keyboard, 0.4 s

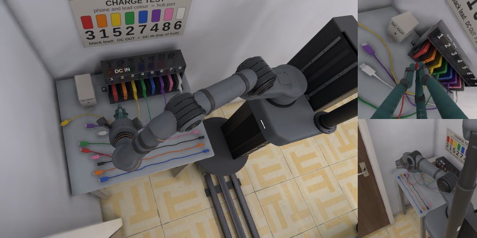R -93 880 395, -19 57 80, -14 -82 56, 15. Base. Camera 960, 16 91 39, 99 -17 0

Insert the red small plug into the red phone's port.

> a12 f13 w23 q4 x15
